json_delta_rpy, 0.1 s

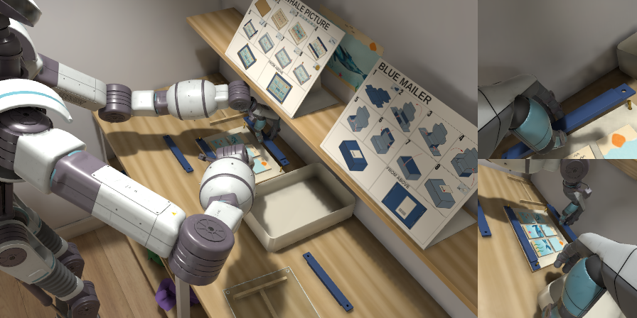R 621 -194 134, -1 0 -100, 81 58 -1, 77, tips 22 9 153, 34 107 155, 9 106 155. L 878 30 77, 2 -1 -100, -100 1 -2, 21, tips 21 -36 153, 33 -77 155, 9 -78 154. Base. Camera -12 -1177 1342, 39 62 -68, 87 -50 5

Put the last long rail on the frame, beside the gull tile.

{"left": {"position": {"x": -5.0, "y": 0.2, "z": -2.8}, "grip": 0.05}}
